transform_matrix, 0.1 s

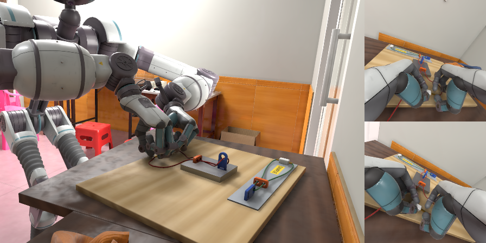R 735 -72 799, 10 -1 -99, 99 -4 10, 4, tips 24 41 134, 26 76 135, 9 54 90. L 729 -23 812, 17 -81 -55, -98 -21 0, 0, tips 20 -45 151, 24 -73 154, 9 -56 78. Base. Camera 1256 -577 1078, -63 74 -24, 75 66 6
right matrix: 0.038 0.994 0.100 0.735 0.999 -0.037 -0.012 -0.072 -0.009 0.101 -0.995 0.799; gripper: 0.004; thumb: 0.024 0.041 0.134; index: 0.026 0.076 0.135; middle: 0.009 0.054 0.090
left matrix: 0.118 -0.978 0.173 0.729 -0.541 -0.210 -0.815 -0.023 0.833 0.003 -0.554 0.812; gripper: 0.000; thumb: 0.020 -0.045 0.151; index: 0.024 -0.073 0.154; middle: 0.009 -0.056 0.078
base: 0.000 0.000 0.000

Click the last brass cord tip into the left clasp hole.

right matrix: 0.037 0.994 0.100 0.735 0.999 -0.036 -0.012 -0.072 -0.009 0.100 -0.995 0.799; thumb: 0.024 0.040 0.133; index: 0.026 0.076 0.136; middle: 0.009 0.054 0.093
left matrix: 0.119 -0.978 0.173 0.729 -0.542 -0.210 -0.814 -0.024 0.832 0.003 -0.555 0.810; thumb: 0.028 -0.080 0.135; index: 0.032 -0.036 0.135
